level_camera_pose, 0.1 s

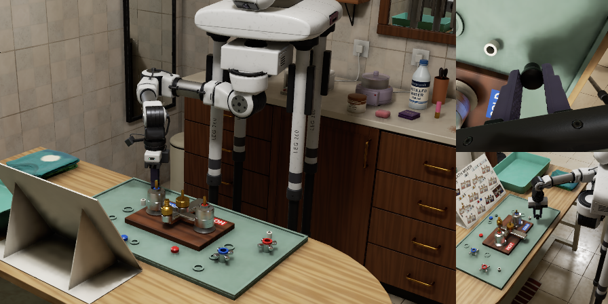R -207 867 1922, 0 100 0, 6 0 100, 24. Base. Camera 935, 1 36 93, 100 -3 0
R448717730500600500506500600024 B500500500

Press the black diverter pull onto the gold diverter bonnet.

R453708722500600500506500600013
